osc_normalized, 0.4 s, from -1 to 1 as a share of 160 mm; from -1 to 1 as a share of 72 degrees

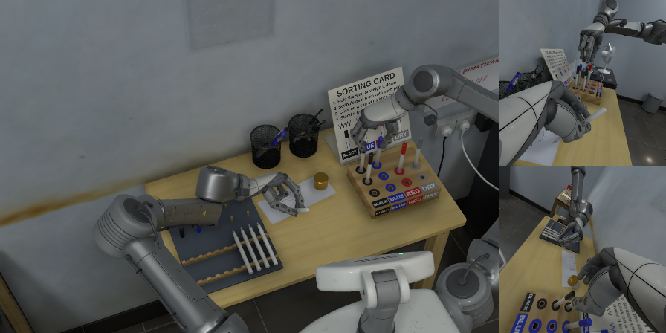R 591 -286 194, 0 4 -100, 34 94 4, 34, tips 14 26 134, 26 76 135, 7 76 135, -11 44 71. L 541 -53 101, -56 -46 -69, -53 84 -12, 4, tips 17 -41 133, 25 -61 135, 8 -61 135, -11 -39 65. Base. Camera -451 394 1602, 60 -20 -77, -35 -94 -3

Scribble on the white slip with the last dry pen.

[0.000, 0.000, 0.000, 0.000, 0.000, 0.000, 0.51, 0.000, 0.026, -0.003, 0.000, -0.025, -0.003, 0.000, -0.023, -0.003, 0.000, 0.000, 0.000, -0.048, -0.094, 0.043, -0.026, -0.216, -0.096, 1.00, 0.000, 0.000, 0.000, 0.000, 0.000, 0.000, 0.000, 0.000, 0.000, 0.000, 0.000, 0.000, 0.000, 0.000, 0.000]
